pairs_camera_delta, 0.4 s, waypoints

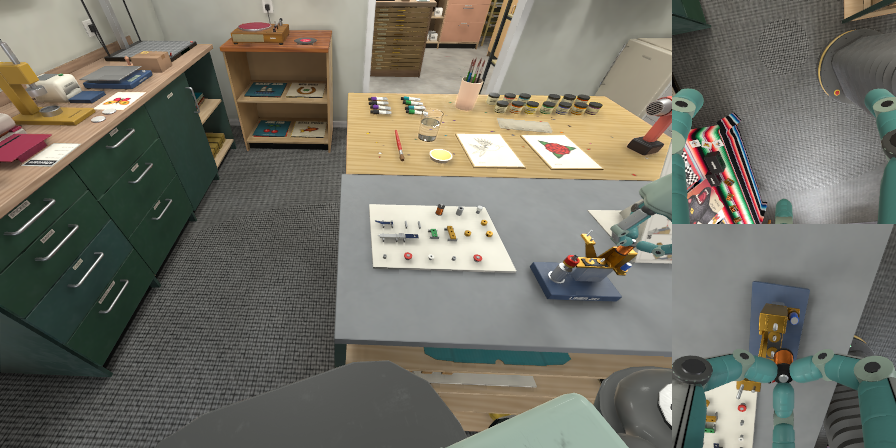R 558 37 541, -1 70 71, -41 65 -64, 13, tips 0 -15 132, 13 7 133, -13 7 133. L -519 63 175, 0 71 71, 95 -22 22, 142, tips 0 82 147, 71 -41 147, -71 -41 147. Base. Head -18 45. Camera 567, 0 -71 -71

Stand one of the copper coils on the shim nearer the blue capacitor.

R: position x=+1 y=+10 z=+26 rotation rx=+0.0 ry=+0.2 rz=-0.2 grip=-13 thumb thumb_x=+0 thumb_y=+5 thumb_z=-3 index index_x=-6 index_y=-4 index_z=-4 middle middle_x=+7 middle_y=-3 middle_z=-4 | L: position x=+0 y=-1 z=+1 | base forward=+0 left=+0 turn_left=+0.0 | head pan=+0.1 tilt=+0.0
